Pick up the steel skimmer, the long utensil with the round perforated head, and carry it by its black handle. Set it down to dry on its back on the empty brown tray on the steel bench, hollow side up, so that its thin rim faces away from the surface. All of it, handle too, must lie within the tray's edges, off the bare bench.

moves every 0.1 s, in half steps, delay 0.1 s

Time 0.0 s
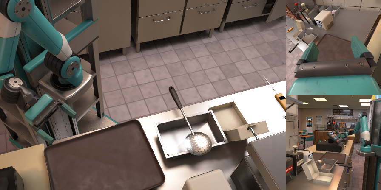C553 R448702369582529450447506416094e413633431

hold
R500500500485494509500
R500500500462486523500
R500500500437478539500
R500500500422472548500
R500500500412468553500
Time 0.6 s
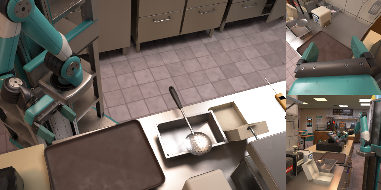C553 R448702369582529450463460416094e413632431

R500500500408468555500
R500498500406468558500
R500498500408468555500
R500500500408466557500
R500502500408466557500
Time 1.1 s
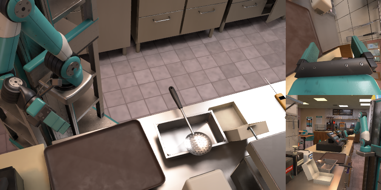C553 R448702369582529450518405474094e413633430

R500500502406466558500
R500500500408466555500
R500500500410468555500
R500500500408468555500
R500500502406468558500
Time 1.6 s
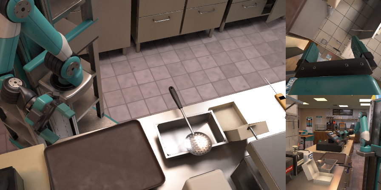C553 R448702369582529451556440557094e413633430

R500500500408468555500
R500500500408466557500
R500500500408466557500
R500498502406466558500
R500500500408468555500
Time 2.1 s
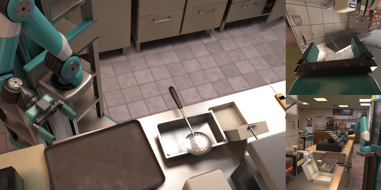C553 R448702369582530451536540584094e413632431

R500500500412470553500
R502500500422472548500
R516502499445480542500
R538506497477492536500
R558510499497498534500
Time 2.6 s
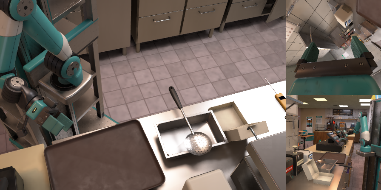C553 R451702368579535450500582557094e417631433

R566512503503502538500
R567514507503500538500
R567512511501498538500
R563512513501496538500
R562512519499496540500
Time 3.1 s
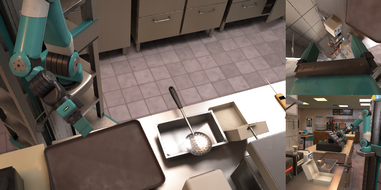C553 R469706370564560452472577558094e430628450

R560512521497494538500
R558512526497490538500
R556512528499486536500
R556512530499486536500
R557512532499484536500
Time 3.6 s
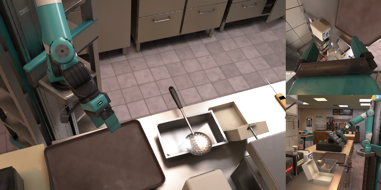C553 R484709377545577455443564552094e429628456

R559514536499482536500
R555516536499480532500
R557516540499478532500
R557514542499478532500
R558516546500476530500
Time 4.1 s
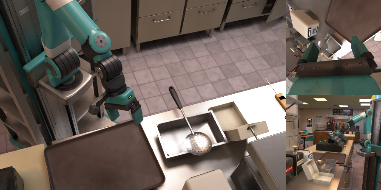C553 R499712387527588461418542539094e435628449

R558516548500476528500
R560518549500472528500
R562518553500470526500
R561520555500470524500
R563520559500468522500
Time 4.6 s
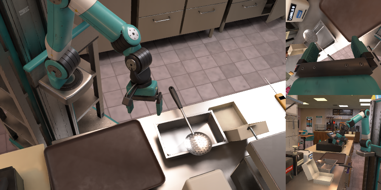C553 R516718402513593466403518514094e448630446

R561520559499466518500
R563524563499466516500
R565526567497466514500
R572530573497464512500
R570532575497466510500
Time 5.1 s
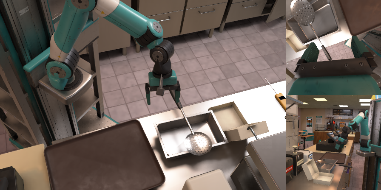C553 R531723417510594467401506486094e464635448

R568536573497472508500
R557536564498480506500
R542530547498486504500
R527522532
R516514519
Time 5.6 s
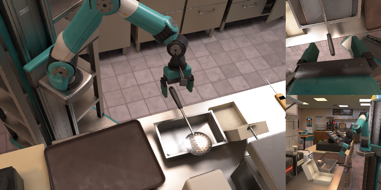C553 R545731432511594467405500469094e477641454

R509510509
R504504504
hold
hold
R500502500
R506516500
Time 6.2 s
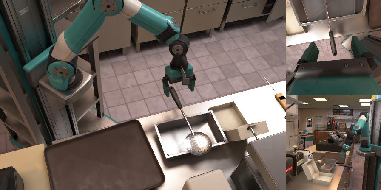C553 R546733433511594467405500469094e478642455

R512534499500500500491
R516560497498500500500
R516576495496500498480
R511574493
R505560492500500500488
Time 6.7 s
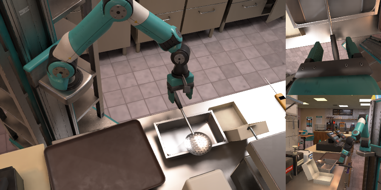C553 R549748432511593465405500469066e488649455

R504544494500500500500
R504530496
R502516498
hold
R498500500
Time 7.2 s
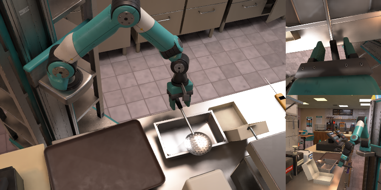C553 R550755431511593465405500469054e492653454

R498500500500500500460
R500500500500500500460
R500500500500500500460
R500500500500500500475
hold
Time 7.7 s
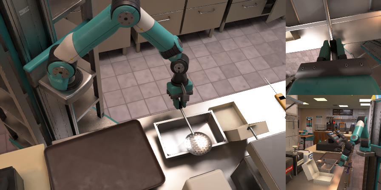C553 R550755431511593465405500469020e492653454

hold
hold
hold
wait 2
R502486498
R502470496
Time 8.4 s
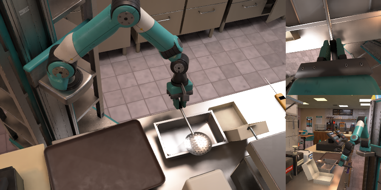C553 R550754431511593465405500469020e491653454

R502454494
R503450492
R502456494
R502470496
R502482498
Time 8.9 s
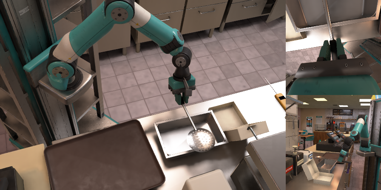C553 R550743430511593465405500469020e486648454

R500490498
hold
hold
hold
R487498491500502500500
R470498478500506500500
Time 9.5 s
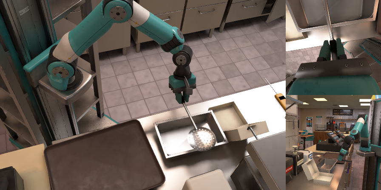C553 R550742429511593465405500469020e485647453

R447496464500514500500
R430496453500524500500
R419494444500532500500
R413496441500538500500
R411500439500538500500
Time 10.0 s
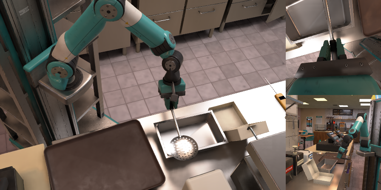C553 R534741418505593464401500488020e477641448

R409502439502538500500
R409504439502538502500
R409508441500540502500
R413514443500538500500
R413520443500538500500
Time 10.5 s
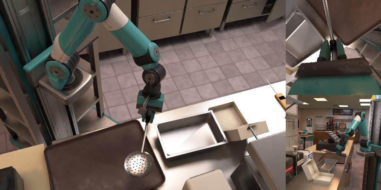C553 R511743402492594466403500523020e469638440

R415528442500538500500
R420540446500538502500
R428554453500534500500
R439568461500528500500
R460566473500516500500
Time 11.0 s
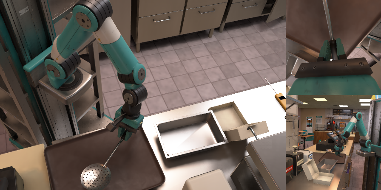C553 R489756387481594471416500555020e470642427

R479560486
R490546495
R496532498
R500518500
R502510500
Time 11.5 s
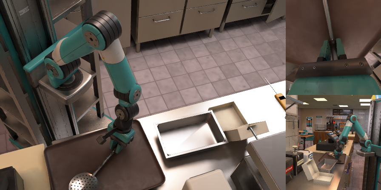C553 R485767385480594472418500557020e476648420

hold
R500500500
hold
hold
R500500500500500500518
hold
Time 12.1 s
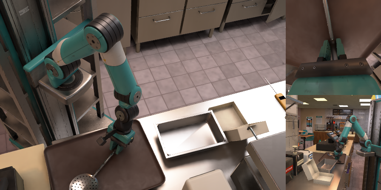C553 R486767385481594472418500557025e477649420

hold
hold
R500492502500500500527
R502476502
R504454504500500500535
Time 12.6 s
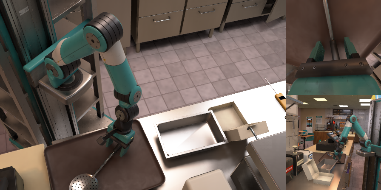C553 R486765385481594472418500557065e475647421

R507434510
R509420515
R512416519
R513428517
R511448515
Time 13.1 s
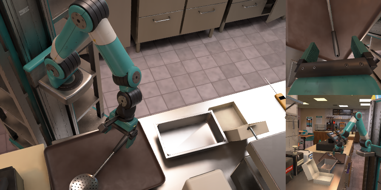C553 R488746389481594472418500557093e464637432

R509470509
R502488504
hold
hold
hold
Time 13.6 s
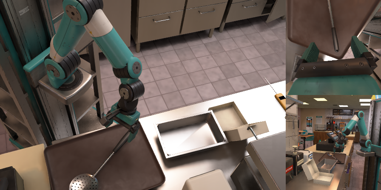C553 R489742390481594472418500557093e461636434

hold
hold
hold
hold
hold
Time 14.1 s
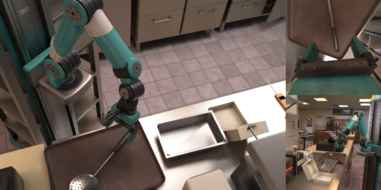C553 R489742390481594472418500557093e461636434

hold
hold
hold
hold
hold
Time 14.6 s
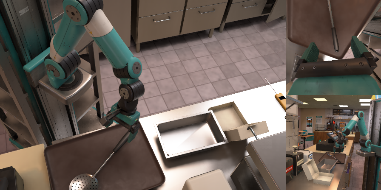C553 R489742390481594472418500557093e461636434

done
